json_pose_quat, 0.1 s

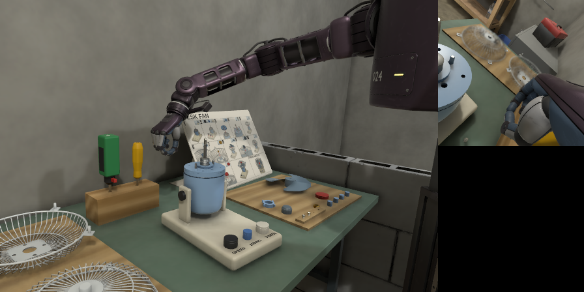R 521 -302 172, -6 4 -100, 61 79 0, 0, tips 15 33 90, 16 43 92, 5 37 59, -8 34 52, -18 33 48. Base. Camera 397 488 363, -1 -98 -20, -100 1 4
{"arm": {"position": [0.521, -0.302, 0.172], "rotation": [0.034, -0.320, -0.947, -0.011], "gripper": 0.000, "thumb": [0.015, 0.033, 0.090], "index": [0.016, 0.043, 0.092], "middle": [0.005, 0.037, 0.059], "ring": [-0.008, 0.034, 0.052], "little": [-0.018, 0.033, 0.048]}, "base": [0.000, 0.000, 0.000]}

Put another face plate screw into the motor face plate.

{"arm": {"position": [0.522, -0.308, 0.160], "rotation": [0.033, -0.327, -0.945, -0.012], "thumb": [0.014, 0.034, 0.090], "index": [0.016, 0.042, 0.091], "little": [-0.017, 0.033, 0.049]}}
